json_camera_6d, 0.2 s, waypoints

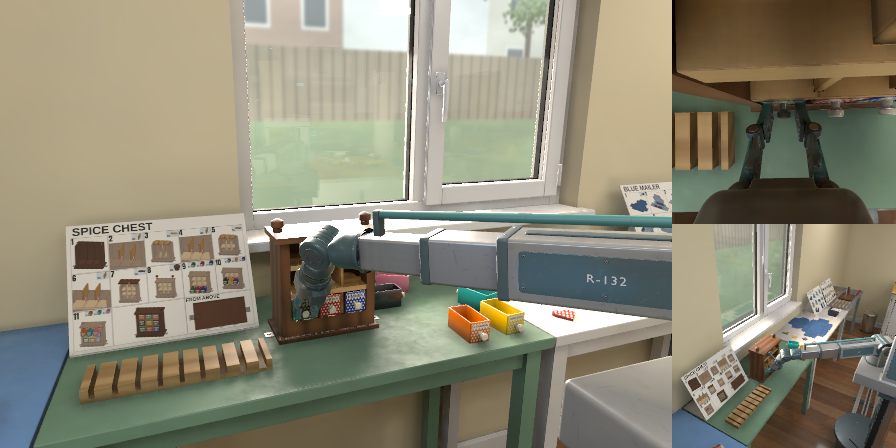R -70 200 1068, -19 68 71, 94 -8 33, 29. Base. Camera 1318, 0 -97 -23
{"arm": {"position": [-0.070, 0.200, 1.068], "rotation": [-0.284, -0.730, 0.622, 0.940, -0.083, 0.331], "gripper": 0.029}, "base": [0.000, 0.000, 0.000]}

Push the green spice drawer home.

{"arm": {"position": [-0.062, 0.195, 1.048], "rotation": [-0.285, -0.730, 0.622, 0.940, -0.085, 0.331], "gripper": 0.029}, "base": [0.000, 0.000, 0.000]}
